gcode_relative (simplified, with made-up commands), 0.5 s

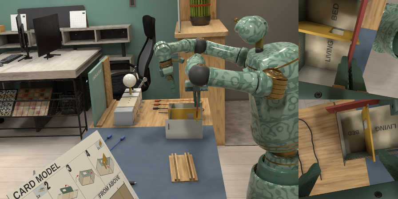R 548 -92 193, -25 1 -97, -4 100 2, 110. L 430 8 134, 0 4 -100, -100 2 1, 4. Base. Camera 439 1790 740, 12 -94 -30, -99 -11 -6

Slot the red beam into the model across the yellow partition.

T1 G91 G1 X0.0 Y0.0 Z0.0 A0.0 B0.0 C0.0 S110.0
T2 G91 G1 X0.4 Y0.4 Z-10.8 A0.0 B0.0 C0.0 S0.0
